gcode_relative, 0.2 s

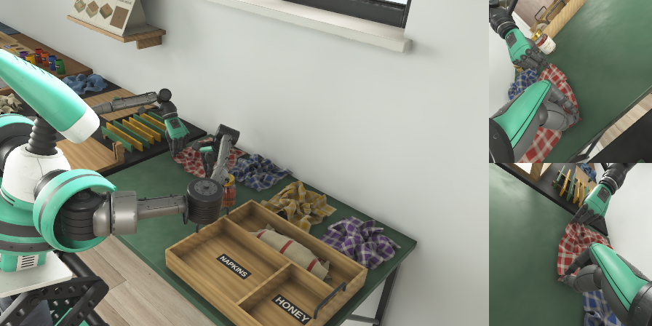R 641 -47 33, 0 0 -100, 24 97 0, 0, tips 14 39 125, 16 53 126, 7 45 63, -10 43 56, -22 42 51. L 649 153 16, 0 -1 -100, 19 98 -2, 0, tips 15 -36 125, 18 -49 125, 6 -43 65, -10 -41 58, -21 -41 53. Base. Camera -244 -1051 888, 62 58 -52, 70 -71 5

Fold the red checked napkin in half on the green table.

T2 G91 G1 X-0.4 Y-0.8 Z0.0
T2 M100 (middle) 0.0 -0.5 -0.9
T2 M100 (ring) 0.1 -0.8 -1.0
T2 M100 (little) -0.2 -0.3 -1.0
